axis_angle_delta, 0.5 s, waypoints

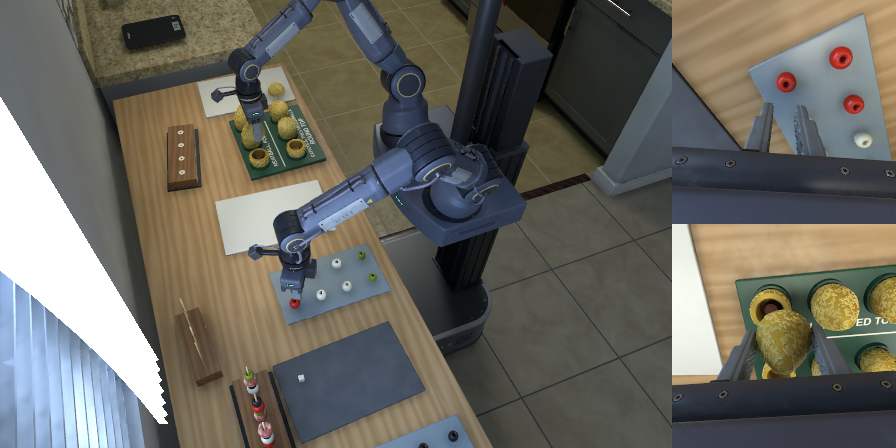R 503 -255 131, 0 0 -100, -1 -100 0, 55. L 556 280 92, 0 -1 -100, -50 -86 1, 21. Base. Camera 721 954 1191, -23 -58 -78, -93 37 0

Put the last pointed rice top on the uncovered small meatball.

right position: 0.3 2.0 -2.4; rotation: 0.97 -0.18 0.16 0.2; gripper: 5.3
left position: 3.8 11.8 -1.5; rotation: 0.04 0.00 1.00 14.8
base: 0.0 0.0 0.0
